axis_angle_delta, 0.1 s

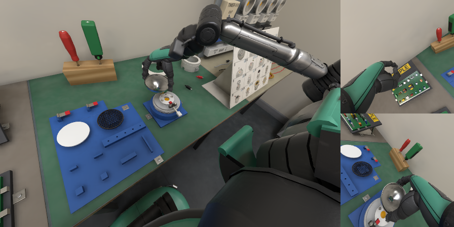R 454 -254 913, 1 0 -100, 92 39 1, 89, tips 15 -5 125, 24 99 126, 7 99 125, -10 41 58, -21 41 52. L 540 265 1102, 0 -1 -100, -100 0 0, 0, tips 33 -78 95, 28 -109 121, 5 -40 64, -10 -38 59, -22 -37 55. Base. Head -37 41. Camera 170 -51 1186, 42 -45 -78, -58 -80 15

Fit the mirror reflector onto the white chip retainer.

right position: -2.9 -2.0 -0.5; rotation: -0.02 0.11 0.99 6.5; gripper: 7.4; thumb: 0.0 0.7 0.1; index: 0.0 -0.3 0.0; middle: 0.0 -0.4 0.0; ring: 0.0 -0.1 0.1; little: 0.0 0.0 0.0
left position: 0.0 0.0 0.0; rotation: 0.88 -0.43 0.22 0.1; thumb: 0.0 0.0 0.0; index: 0.0 0.0 0.0; middle: 0.0 0.0 0.0; ring: 0.0 0.1 0.0; little: 0.1 0.0 0.0
base: 0.0 0.0 0.0
head: 0.1 0.0
